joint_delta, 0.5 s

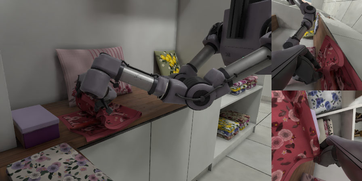R joints 41 -14 69 -10 -50 -48, 760 -162 95, 54 -38 -75, 72 67 18, 0, tips 13 43 124, 21 56 125, 5 46 63, -12 43 56, -28 40 51. L joints 52 -6 60 59 -102 -119, 649 25 97, 40 -53 -75, 65 74 -17, 1, tips 14 -27 123, 20 -40 122, 5 -45 63, -12 -43 55, -28 -40 51. Torso joints 342. Base. Camera 590 771 376, -10 -96 -27, -99 11 1

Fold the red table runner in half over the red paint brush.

R486506559518453479500t503510496i499490496m500500500r500500500l500500500 L489493543508479527499t503488497i499511494m500500500r500500500l500501501 B500500500
